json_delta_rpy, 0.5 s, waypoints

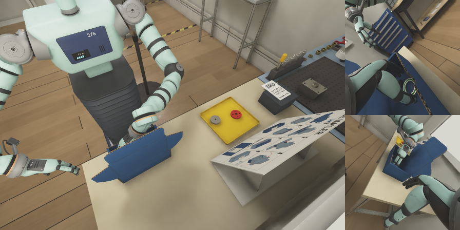R 511 -255 900, 0 0 -100, 41 91 0, 81, tips 12 -11 103, 18 89 104, 3 90 105. L 507 -23 819, 1 0 -100, -5 100 0, 60, tips 13 -3 105, 17 -76 105, 3 -76 105. Base. Camera 859 9 1463, -52 26 -81, 49 87 -4

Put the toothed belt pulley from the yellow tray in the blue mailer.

{"right": {"position": {"x": -0.3, "y": 1.0, "z": 0.5}, "rotation": {"roll": 0.2, "pitch": -0.3, "yaw": 0.1}, "thumb": {"thumb_x": 0.0, "thumb_y": 0.5, "thumb_z": 0.4}, "index": {"index_x": 0.0, "index_y": 0.2, "index_z": -0.1}, "middle": {"middle_x": 0.1, "middle_y": -0.2, "middle_z": 0.2}}, "left": {"position": {"x": 9.2, "y": 82.8, "z": 59.6}, "rotation": {"roll": 0.1, "pitch": 0.4, "yaw": 15.4}, "grip": 0.77, "thumb": {"thumb_x": 0.1, "thumb_y": 0.9, "thumb_z": 0.0}, "index": {"index_x": 0.0, "index_y": -0.7, "index_z": 0.0}, "middle": {"middle_x": 0.6, "middle_y": -0.6, "middle_z": 0.0}}, "base": {"forward": -0.1, "left": -0.6, "turn_left": 0.0}}
